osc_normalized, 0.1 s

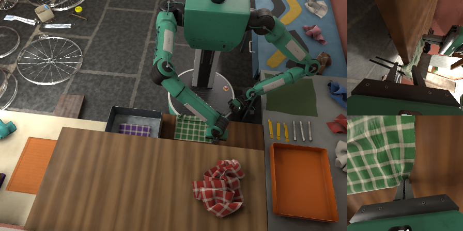R 633 76 15, 0 0 -100, 1 100 0, 3. L 465 123 -3, 65 -66 -37, 26 -27 93, 38. Base. Camera 1162 -67 1277, -46 -7 -88, -13 99 -1

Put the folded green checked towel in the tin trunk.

[0.000, 0.000, 0.000, 0.000, 0.000, 0.000, 0.97, 0.023, -0.025, 0.000, 0.000, 0.000, 0.000, 0.31, 0.000, 0.000, 0.000]
